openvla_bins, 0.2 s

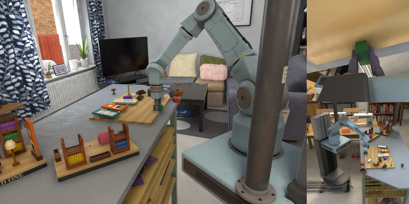R 20 29 1051, 4 95 32, 41 -30 86, 22. Camera 393, -4 -95 -32

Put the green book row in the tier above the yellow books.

128 121 125 128 128 128 64
